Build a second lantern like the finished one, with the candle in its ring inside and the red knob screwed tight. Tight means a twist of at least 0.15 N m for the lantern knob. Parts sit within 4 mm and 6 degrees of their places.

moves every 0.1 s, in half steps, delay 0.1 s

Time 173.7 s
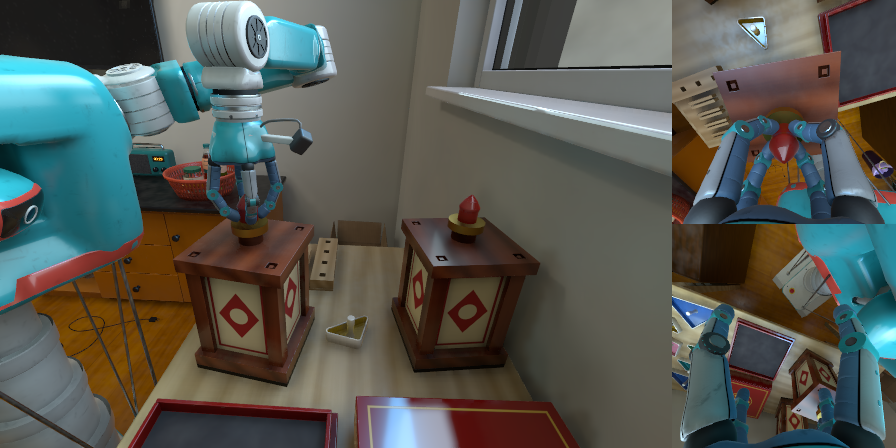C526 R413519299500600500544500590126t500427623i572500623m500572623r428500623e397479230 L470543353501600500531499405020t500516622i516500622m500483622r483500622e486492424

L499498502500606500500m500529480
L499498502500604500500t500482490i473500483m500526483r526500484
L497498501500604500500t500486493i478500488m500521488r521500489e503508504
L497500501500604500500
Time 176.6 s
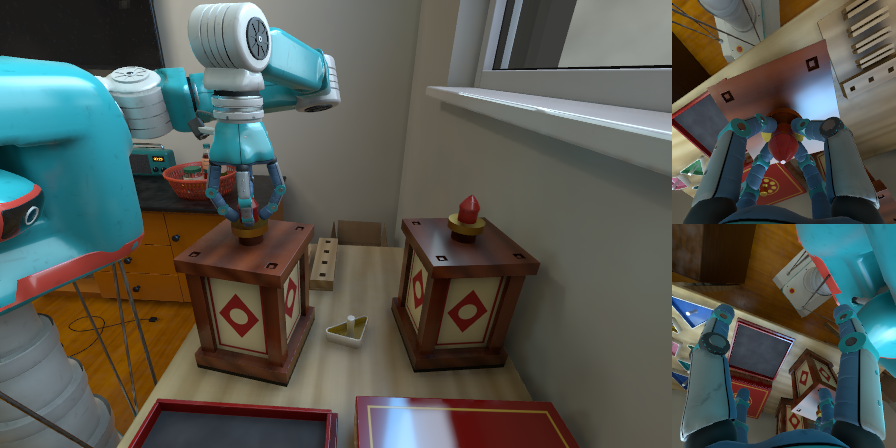C526 R413519299500600500544500590126t500427623i572500623m500572623r428500623e397479230 L470543353500600499471501596028t500520622i520500623m500479622r480500622e489503422

L499496502500396500500t500503500
L497498501500396500500m500498501r498500501
L498498499500396500500
L499496502500396500500
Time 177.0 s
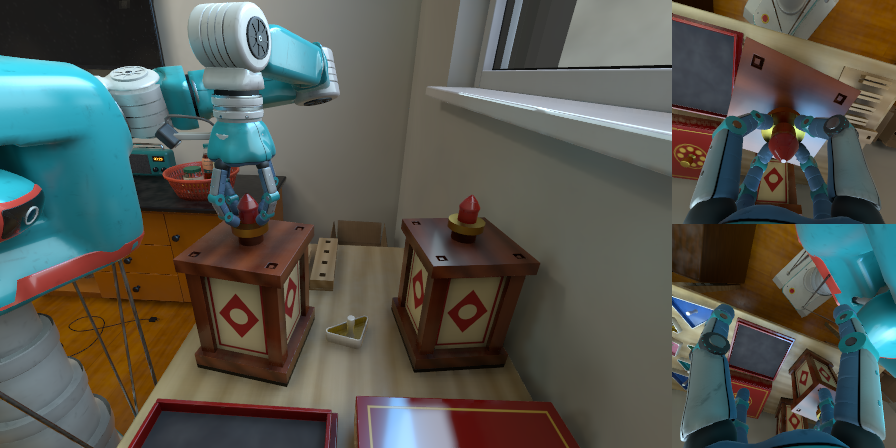C526 R413519299500600500544500590126t500427623i572500623m500572623r428500623e397479230 L470543353500600499413501548036t500525623i525500623m500476623r476500623e488500423

L499496502500398500500e495480502
L497498501500398500500
L498496499500396500500
L500498500500396500500
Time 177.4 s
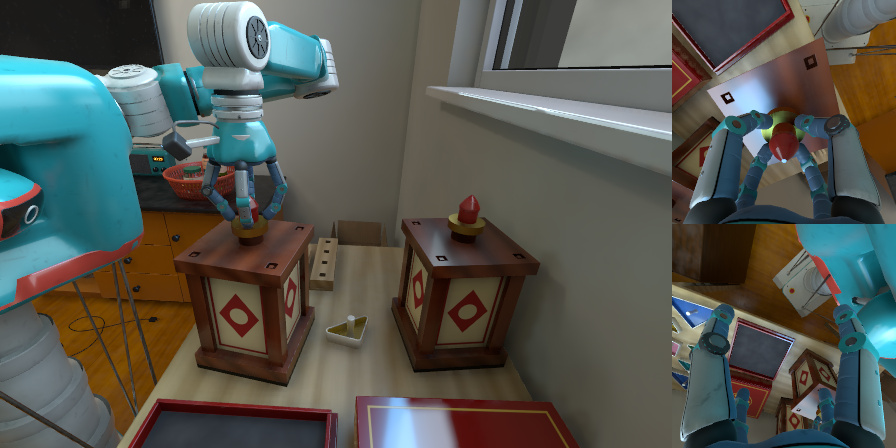C526 R413519299500600500544500590126t500427623i572500623m500572623r428500623e397479230 L470543353501600499404500473037t500525623i525500623m500475623r475500623e487497423

L499496502500396500500
L499496502500396500500
L497498501500396500500e496484500
L498498499500398500500
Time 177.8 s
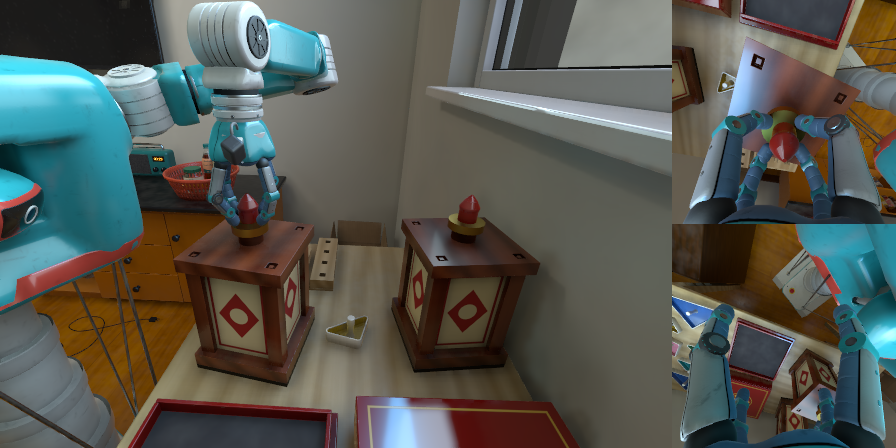C526 R413519299500600500544500590126t500427623i572500623m500572623r428500623e397479230 L470543353501600499451500413037t500525623i525500623m500475623r475500623e487495424

L499496502500396500500
L499496502500396500500
L499498502500398500500
L497498501500398500500
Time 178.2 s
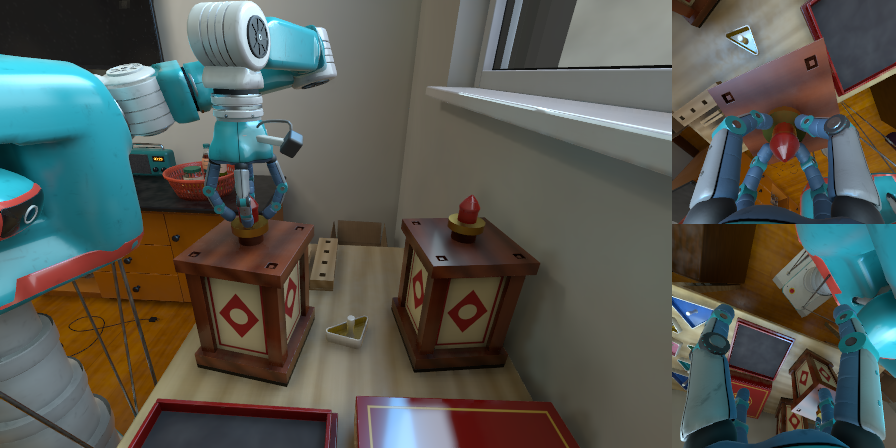C526 R413519299500600500544500590126t500427623i572500623m500572623r428500623e397479230 L470543353501600499528499404037t500525623i525500623m500475623r475500623e486492424

L498496499500396500500e496484500
L500496500500396500500
L499498502500396500500
L497498501502396501500
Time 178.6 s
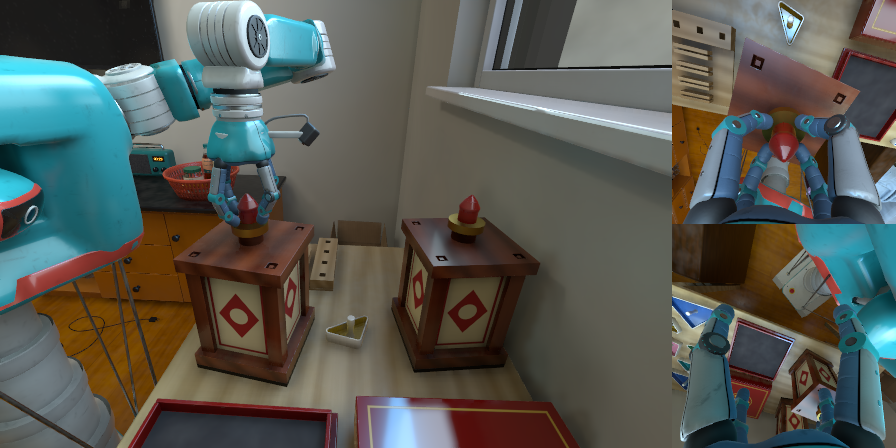C526 R413519299500600500543500590126t500427623i572500623m500572623r428500623e397479230 L470543353501600499587499451037t500525623i525500623m500475623r475500623e485490424

L497496501500398500500
L500496500500398500500
L499498502500402500500t500497501i496500500m500505500r504500500e496486500
L497498501500428500500t500496501i495500500m500506500r505500500
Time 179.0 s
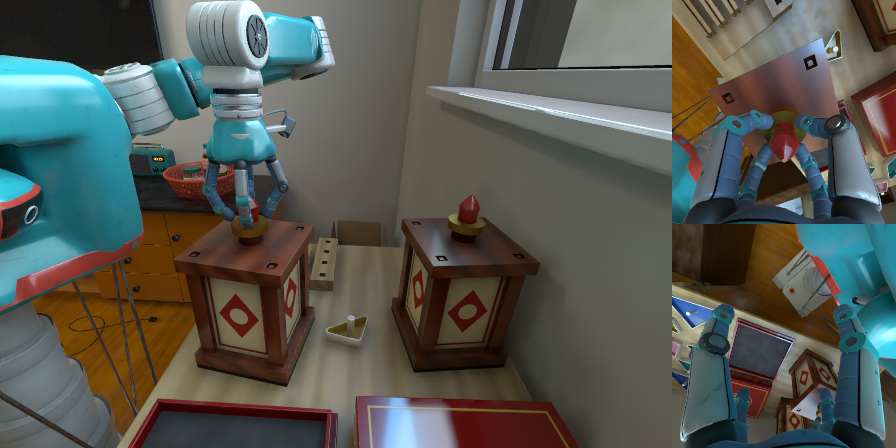C526 R413519299500600500544500590126t500427623i572500623m500572623r428500623e397479230 L470543353501600499596499527037t500525623i525500623m500475623r475500623e485488424

L498498499500458500500t500496500m500506500r505500500
L500498500500474500500t500494500i495500500m500506500r506500500
L499496502500482500500t500494500i495500500m500506500r506500500
L499496502500498500500t500495500i495500500m500502500r506500500
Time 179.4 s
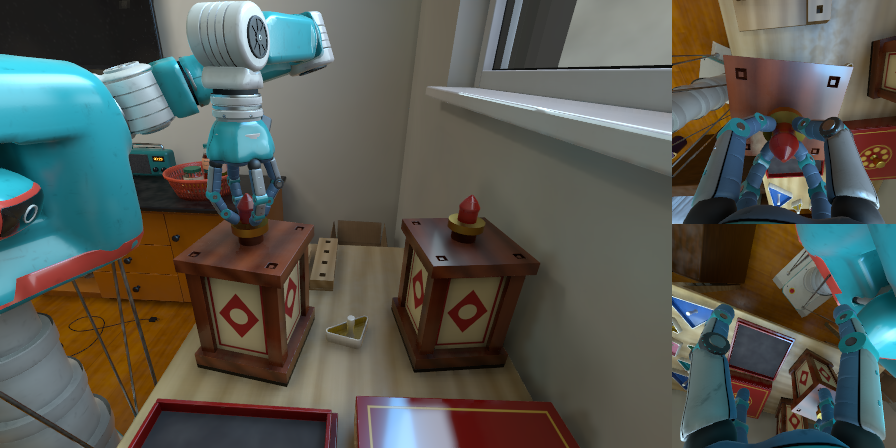C526 R413519299500600500544500590126t500427623i572500623m500572623r428500623e397479230 L470543353501600499578500562026t500520623i520500623m500480624r480500623e484487424

L499498502500512500500t500496498i494500498m500508497r507500497
L499498502500522500500t500487493i482500491m500521489r520500489
L497500501500532500500t500479487i472500481m500531479r530500479
L497500501500560500500t500477485i469500477m500534475r532500476
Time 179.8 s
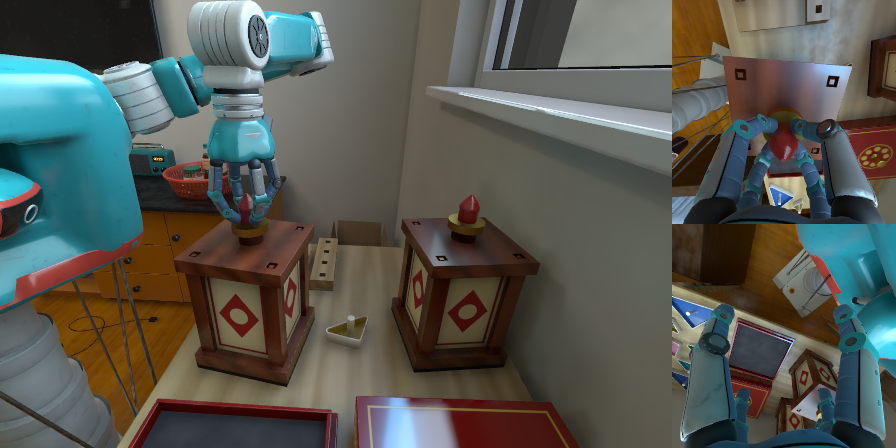C526 R413519299500600500544500590126t500427623i572500623m500572623r428500623e397479230 L470543353501600499582500557022t500517623i518500623m500482624r483500624e484487424

L497498501500588500500t500478486i469500478m500533476r531500477
L499498502500602500500t500479487i471500480m500532477r531500478
L499498502500604500500t500484491i478500487m500525485r524500486e502506501
L497498501500604500500t500485492i479500488m500524486r523500487
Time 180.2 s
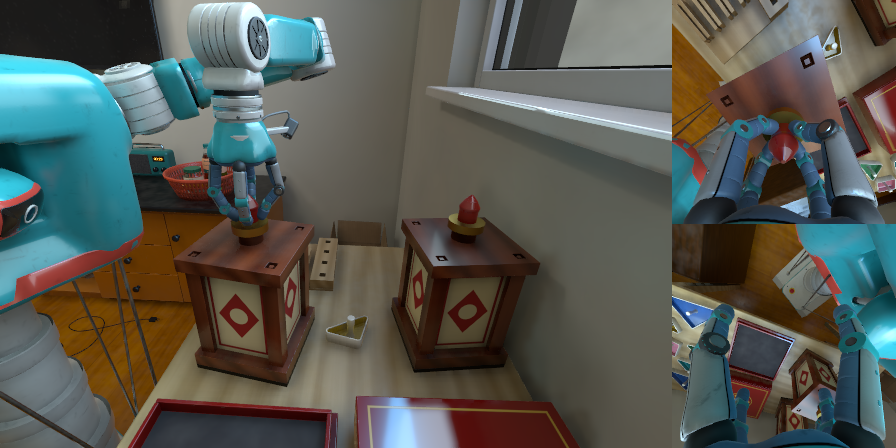C526 R413519299500600500544500590126t500427623i572500623m500572623r428500623e397479230 L470543353500600499600500502020t500516622i517500622m500483623r484500623e485489424

L497498501498604499500
L499498502498604499500
L499498502500604500500
L498500499500604500500e503506499
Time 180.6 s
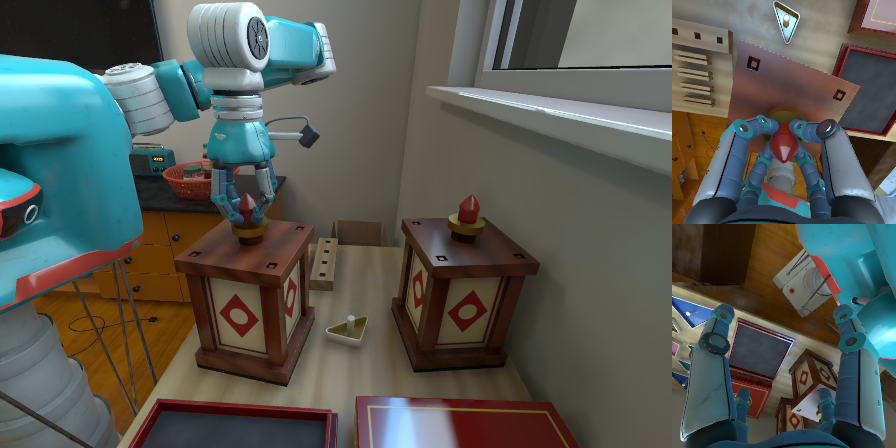C526 R413519299500600500543500590126t500427623i572500623m500572623r428500623e397479230 L470543353501600499572499431020t500517623i517500622m500483623r483500623e486491424

L500498500500604500500
L499498502500604500500t500483490i476500485m500527483r526500483
L499500502498604499500t500484491i478500487m500525485r524500485
L499498502498604499500t500485492i479500488m500524486r523500486
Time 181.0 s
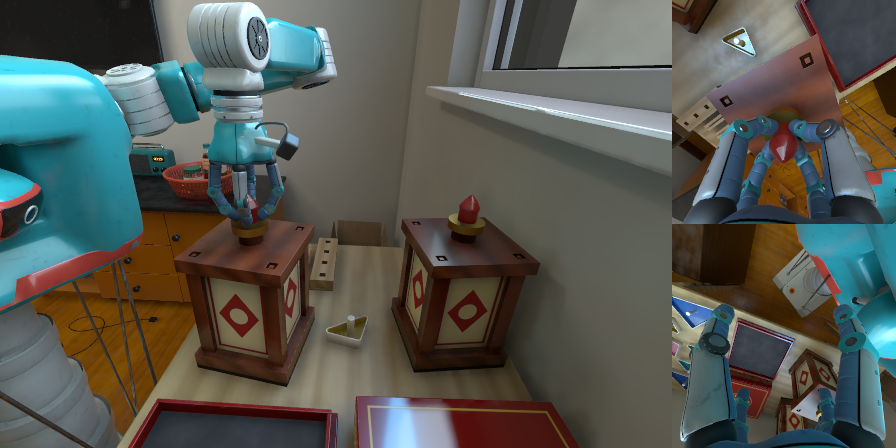C526 R413519299500600500544500590126t500427623i572500623m500572623r428500623e397479230 L470543353500600499502499400020t500517623i517500622m500483623r483500623e486493424

L499498502500604500500t500483490i476500485m500527483r526500483
L500500500500606500500t500484491i478500487m500525485r524500485e503508499
L500498500500606500500i479500488m500524486r523500486
L499498502498604499500i477500487m500525485r524500485
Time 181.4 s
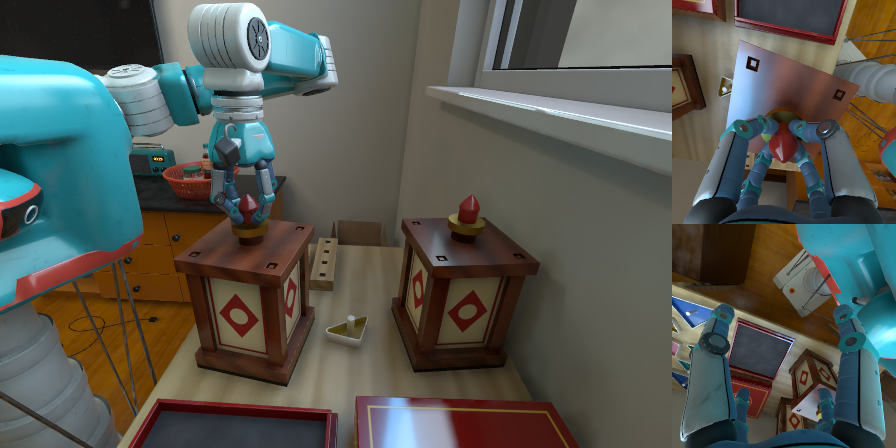C526 R413519299500600500544500590126t500427623i572500623m500572623r428500623e397479230 L470543353500600499430500429020t500517623i517500622m500483623r483500623e487496423

L500498500498604499500t500485492i479500488m500524486r523500486
L500498500500604500500t500484491i477500487m500525485r524500485
L498498499500604500500i479500488m500524486r523500486e503508495
L497498501500604500500
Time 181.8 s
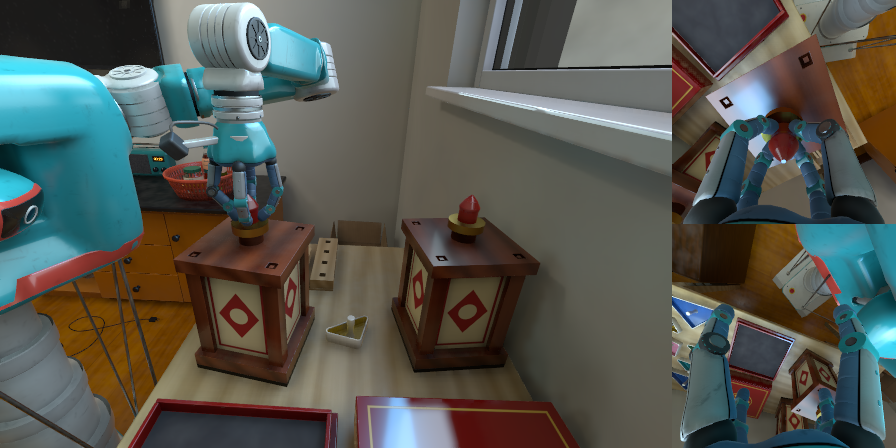C526 R413519299500600500544500590126t500427623i572500623m500572623r428500623e397479230 L470543353500600499400500500020t500517623i517500622m500483623r483500623e488499423

L497500501500604500500t500485492
L500498500498604499500
L499498502498604499500t500484491i477500487m500525485r525500485e501512498
L497500501500604500500i479500488m500524486r523500486
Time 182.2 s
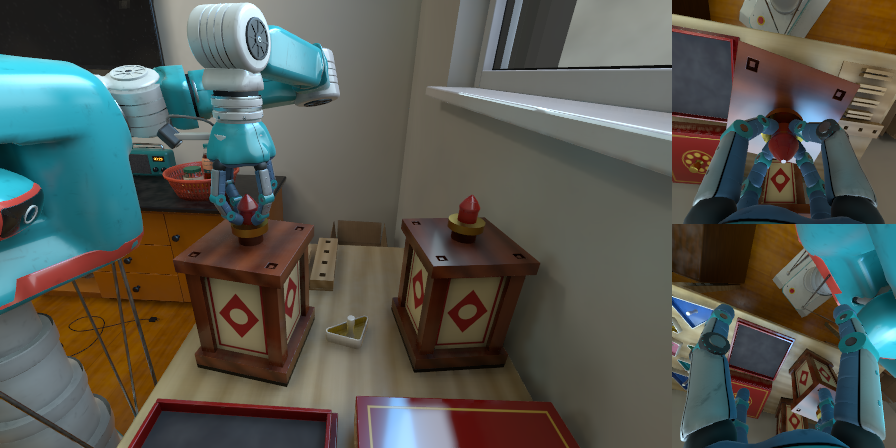C526 R413519299500600500544500590126t500427623i572500623m500572623r428500623e397479230 L470543353500600499429501570020t500517623i517500622m500483623r483500623e488501422

L498498499500600500500t500485492
L500498500500578500500t500484491i477500487m500526485r525500485e501504498
L499498502500548500500t500485492i479499488m500524486r523500486
L497498501500522500500t500483490i476500485m500527483r526500484
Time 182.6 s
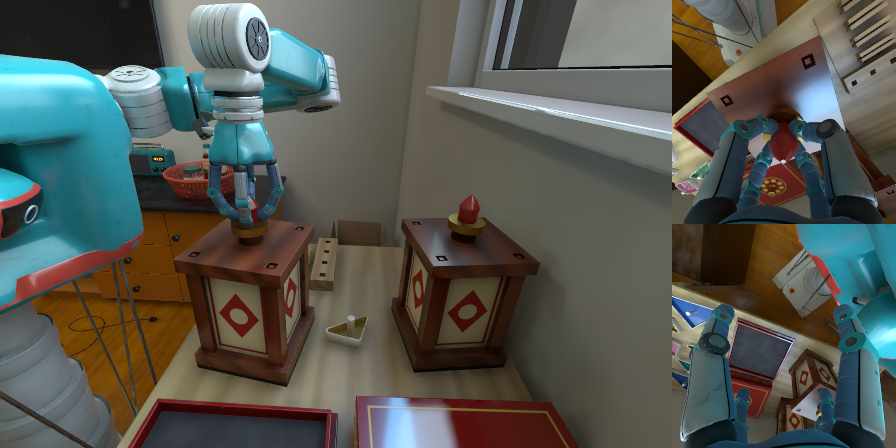C526 R413519299500600500544500590126t500427623i572500623m500572623r428500623e397479230 L470543353500600499492501600020t500517623i517500622m500483623r484500623e489503422

L497498501500508500500t500485492i479499488m500524486r523499486
hold
hold
hold
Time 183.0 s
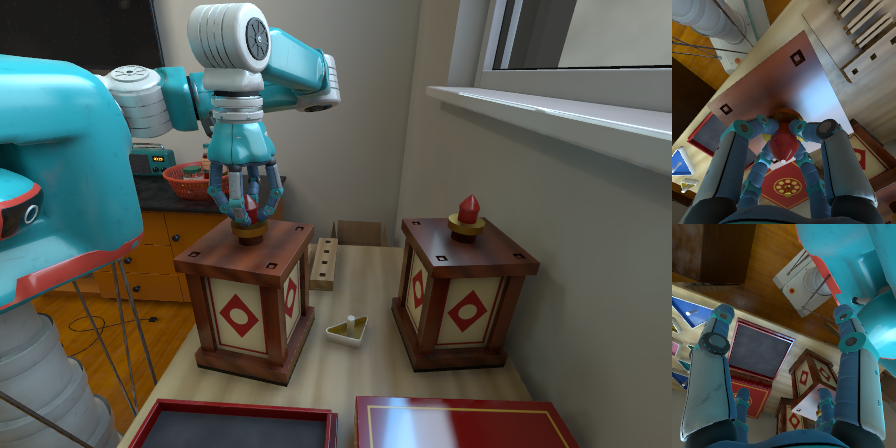C526 R413519299500600500544500590126t500427623i572500623m500572623r428500623e397479230 L470543353500600499502501600020t500517623i517500622m500483623r483500623e489504422

hold
L497500501
hold
Lt500484491i477499487m500526485r525499485
Lt500481489i474499484m500528482r527499482
Lt500479487i472499481m500531479r530499479
Li471499480m500532478r531499478
L499500502500496500500t500489494i484500492m500518491r517500491
L499500502500488500500t500501500i500500501m500500501r500500501
L497500501500480500500t500502500i501500500m500499500r499500500
L497500501500476500500t500502500i502500500m500498500r498500500
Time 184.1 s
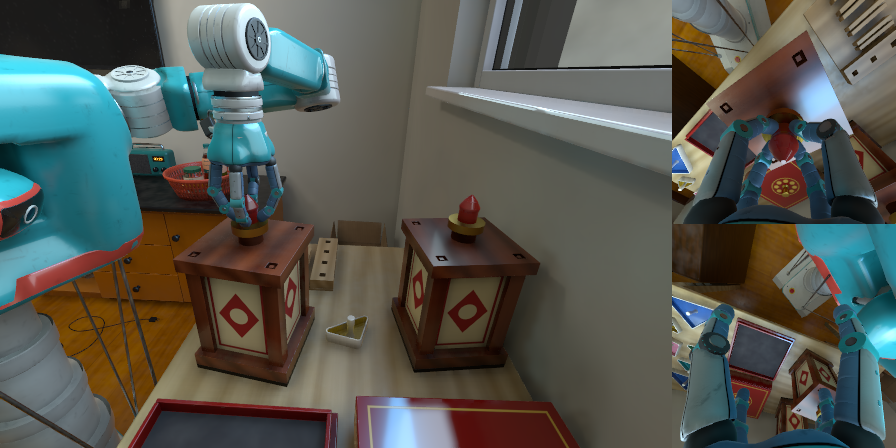C526 R413519299500600500544500590126t500427623i572500623m500572623r428500623e397479230 L470543353501600499498501600022t500517623i518500623m500482624r483500623e489503422

L499500502500456500500t500503500i503500499m500497499r497500499
L499500502500424500500t500505500i505500500m500495499r495500499
L499498502500402500500i505500500m500494499
L500496500500398500500i503500501m500495500
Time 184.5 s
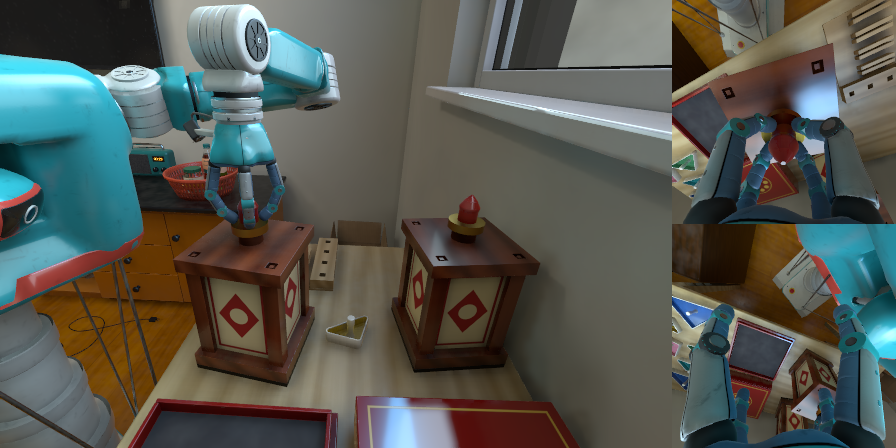C526 R413519299500600500544500590126t500427623i572500623m500572623r428500623e397479230 L470544353501600499463501593029t500521623i521500622m500479623r479500623e488503422

L500496500500396500500m500498500e496482503
L498496499500396500500
L497498501500398500500
L499498502500398500500r500500501
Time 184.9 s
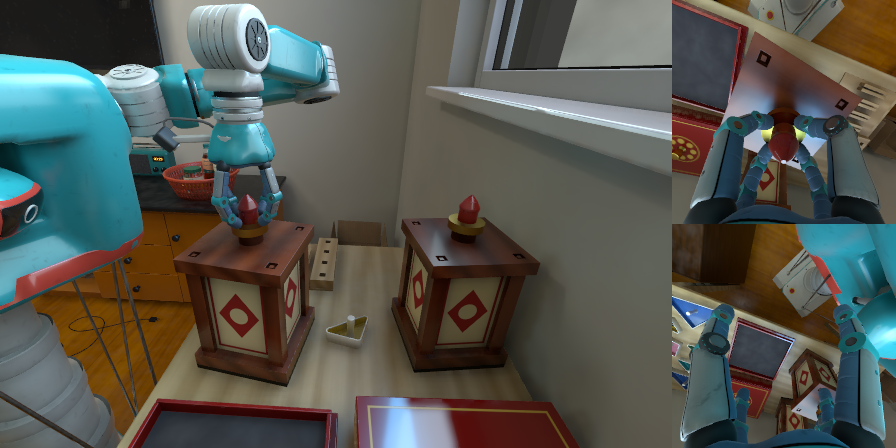C526 R413519299500600500544500590126t500427623i572500623m500572623r428500623e397479230 L470543353501600499408501540036t500524623i524500623m500475623r476500623e488500423

L499498502500396500500
L497496501500396500500m500501500e496486503
L497496501500396500500
L499498502500396500500
